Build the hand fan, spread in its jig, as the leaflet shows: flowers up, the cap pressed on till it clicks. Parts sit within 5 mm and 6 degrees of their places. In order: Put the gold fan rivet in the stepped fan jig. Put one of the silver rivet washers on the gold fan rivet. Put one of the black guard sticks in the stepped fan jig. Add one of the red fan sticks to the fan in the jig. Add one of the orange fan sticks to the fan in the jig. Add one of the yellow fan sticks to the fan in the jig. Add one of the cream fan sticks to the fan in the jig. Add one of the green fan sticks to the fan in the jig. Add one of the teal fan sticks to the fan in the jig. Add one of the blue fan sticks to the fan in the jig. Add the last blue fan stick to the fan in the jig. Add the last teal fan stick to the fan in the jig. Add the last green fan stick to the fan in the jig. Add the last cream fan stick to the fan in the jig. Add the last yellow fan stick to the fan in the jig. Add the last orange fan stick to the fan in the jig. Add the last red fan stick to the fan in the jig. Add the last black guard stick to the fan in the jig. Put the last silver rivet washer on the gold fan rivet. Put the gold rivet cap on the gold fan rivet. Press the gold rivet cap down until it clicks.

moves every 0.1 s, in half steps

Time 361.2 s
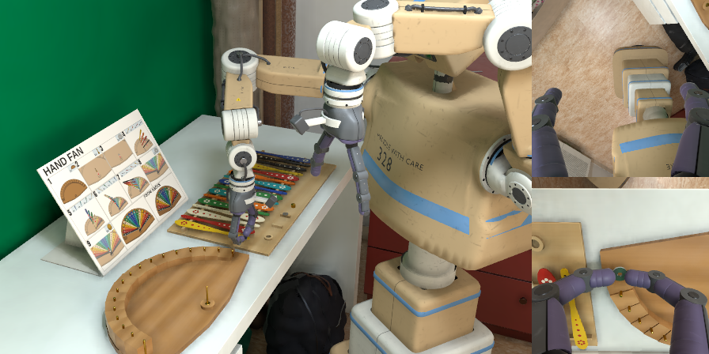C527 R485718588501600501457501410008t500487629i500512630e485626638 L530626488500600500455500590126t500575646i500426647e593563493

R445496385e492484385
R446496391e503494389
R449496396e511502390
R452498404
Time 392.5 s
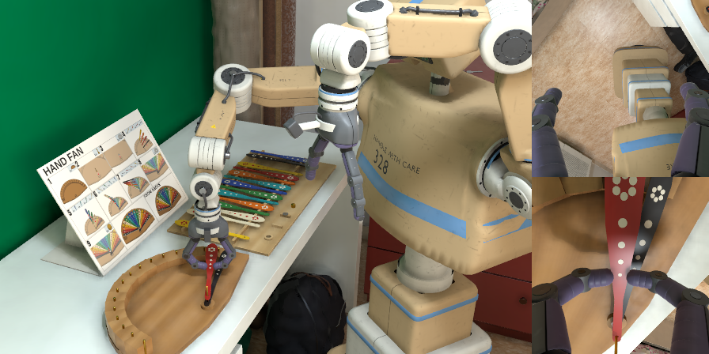C527 R467727573500600500600500502012t500485629i500514630e482629617 L527626484500600500455500590126t500575646i500426647e591563489

R502508500
R502508500
R502506500
R502504498
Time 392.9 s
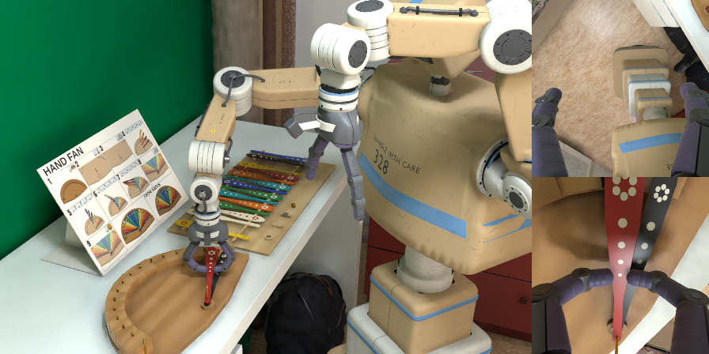C527 R467730573500600500600500502012t500485629i500514630e482631617 L527626484500600500455500590126t500575646i500426647e591563489

hold
hold
Rt500503499
Rt500501499i500498499
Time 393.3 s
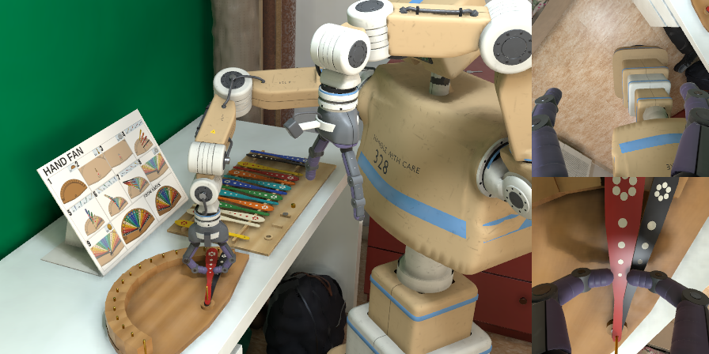C527 R467730573500600500600500502012t500485630i500514630e482631617 L527626484500600500455500590126t500575646i500426647e591563489

Rt500499500i500501500
Rt500497500i500503500
hold
Ri500503500
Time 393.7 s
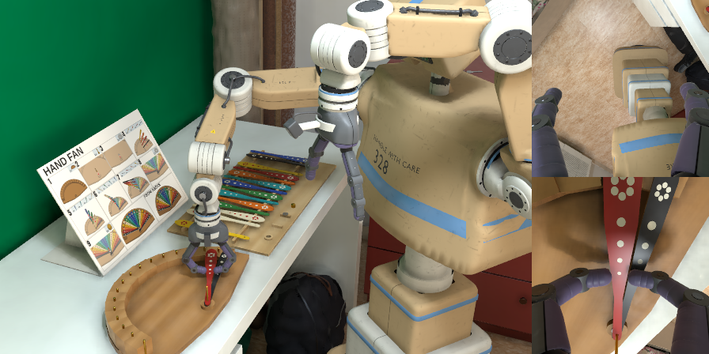C527 R467730573500600500600500502016t500483630i500516630e482631617 L527626484500600500455500590126t500575646i500426647e591563489

hold
R504492501
R504488501
R503480509502506500500
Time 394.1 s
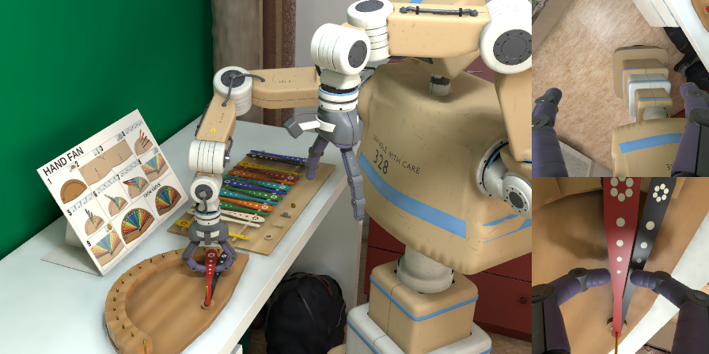C527 R467729574500600500600500502019t500482630i500517630e482631617 L527626484500600500455500590126t500575646i500426647e591563489

R504474521502514500500
R511470544500528500500
R514470571500544498500
R518476596500560498500
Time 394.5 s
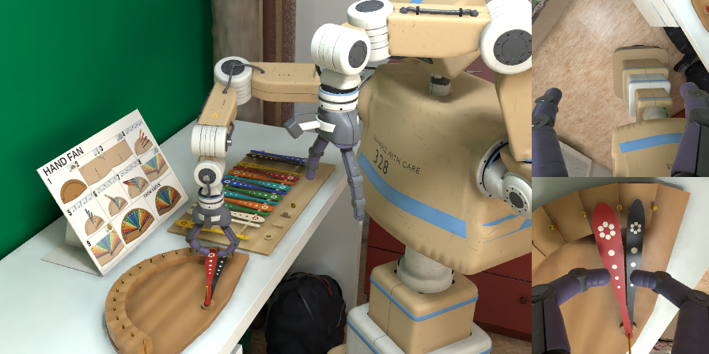C527 R468723585500600500597500477019t500482630i500517630e482628627 L527626484500600500455500590126t500575646i500426647e591563489

R521484615500574500500
R523490624500580500500
R523494626500582498500e539502614
R522496628502582498500e552502609
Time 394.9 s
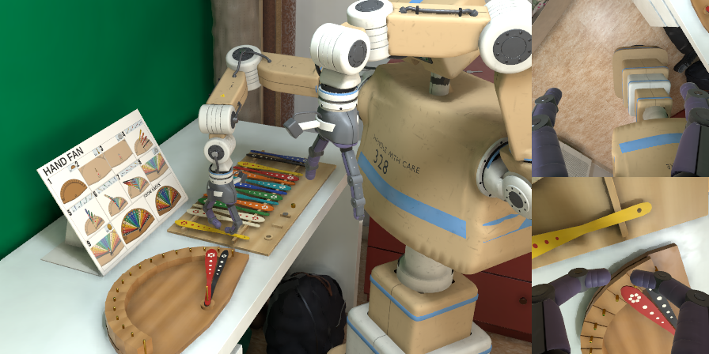C527 R473722612500600500567500426019t500482630i500517630e488628653 L527626485500600500455500590126t500575646i500426647e591563489

R523496626502582498500e558506601
R523498624502580500500
R522500620500578500500
R522502618500576500500
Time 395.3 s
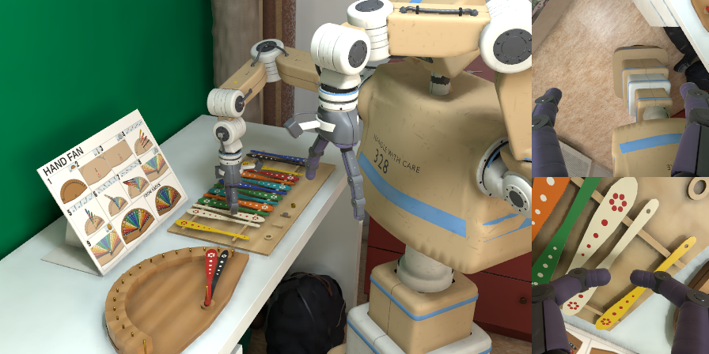C527 R477722639500600499513499401019t500482630i500517630e504630675 L527626484500600500455500590126t500575646i500426647e591563489

R521504613502572500500
R519506599502564500500
R516506584502554500500
R511506563502542500500
